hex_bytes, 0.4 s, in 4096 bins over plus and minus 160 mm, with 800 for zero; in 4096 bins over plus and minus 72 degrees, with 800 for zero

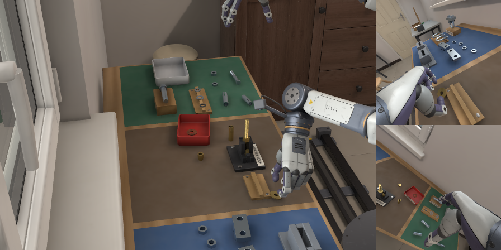R 149 575 1443, 0 100 0, -99 0 -14, 96, tips 15 -12 123, 21 106 124, 4 106 125, -13 107 122, -28 104 102. L 188 842 1043, -29 95 -5, -7 3 100, 22, tips 17 -21 107, 17 -73 108, 6 -44 74, -10 -40 66, -22 -39 59. Camera 867, -2 53 85, 100 3 0

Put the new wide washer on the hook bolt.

8008008008008008000008008008008008008008008008008008008008008008007AA80E8F880481780CC67800800800800800800800800800800800800800800800
